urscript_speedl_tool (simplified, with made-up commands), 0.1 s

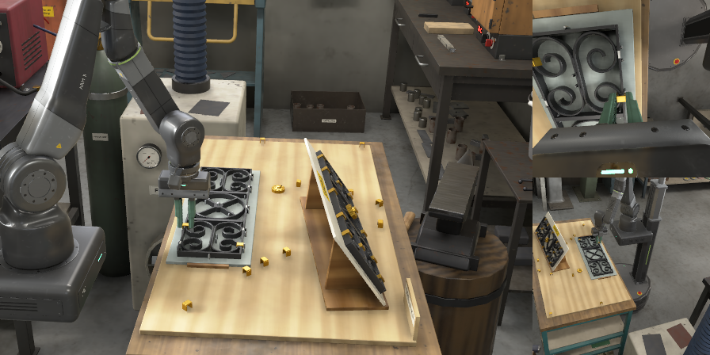R -164 810 1405, 0 100 0, -100 0 3, 15. Base. Camera 858, 1 44 90, 100 -3 0

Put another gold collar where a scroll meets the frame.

speedl(in_tool([0.000, 0.000, 0.000, 0.00, 0.00, 0.00]), a=5)
rq_move(240)
set_base([0.000, 0.000, 0.00])
